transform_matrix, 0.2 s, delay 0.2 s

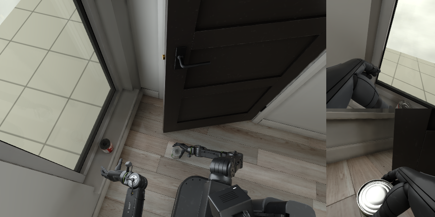R 299 -376 98, 49 46 -74, 68 -74 0, 81, tips 13 -11 103, 17 90 104, 4 90 105, -10 90 102, -24 87 86. L 601 -87 651, 49 -61 -62, -77 -64 2, 81, tips 13 10 103, 18 -89 104, 3 -90 105, -11 -90 102, -24 -88 86. Camera 310 29 1741, 11 -40 -91, -96 -28 1
right matrix: 0.549 0.677 0.490 0.299 0.501 -0.736 0.456 -0.376 0.669 -0.004 -0.743 0.098; gripper: 0.081; thumb: 0.013 -0.011 0.103; index: 0.017 0.090 0.104; middle: 0.004 0.090 0.105; ring: -0.010 0.090 0.102; little: -0.024 0.087 0.086
left matrix: 0.410 -0.770 0.489 0.601 -0.464 -0.638 -0.615 -0.087 0.785 0.025 -0.618 0.651; gripper: 0.081; thumb: 0.013 0.010 0.103; index: 0.018 -0.089 0.104; middle: 0.003 -0.090 0.105; ring: -0.011 -0.090 0.102; little: -0.024 -0.088 0.086

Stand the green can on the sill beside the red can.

right matrix: 0.548 0.676 0.492 0.302 0.504 -0.737 0.450 -0.373 0.667 0.001 -0.745 0.091; gripper: 0.070; thumb: 0.012 -0.008 0.104; index: 0.017 0.088 0.104; middle: 0.004 0.087 0.105; ring: -0.010 0.087 0.102; little: -0.024 0.088 0.086
left matrix: 0.409 -0.770 0.490 0.601 -0.463 -0.638 -0.615 -0.087 0.786 0.024 -0.618 0.651
